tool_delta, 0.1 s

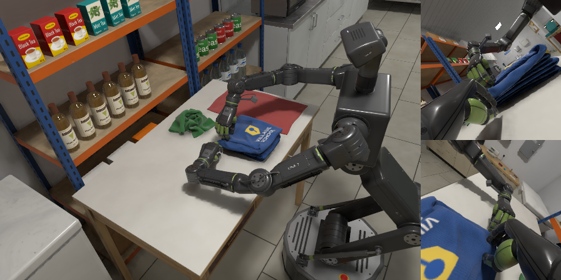R -3 965 1183, 1 100 0, -57 1 -82, 23, tips 15 27 124, 21 66 125, 4 66 126, -13 67 122, -28 69 110. L -56 1011 1113, 28 71 65, -30 71 -64, 3, tips 15 -38 125, 21 -56 126, 4 -56 126, -13 -57 122, -28 -58 109. Base. Camera 1872, -6 64 77, 100 10 0

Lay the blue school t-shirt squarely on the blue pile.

R500500502500500500501t501499500i500501500m500501499r500500500l500500500 L500500500500500500499t500500500i500501500m500499499r500500500l500499500 B500500500
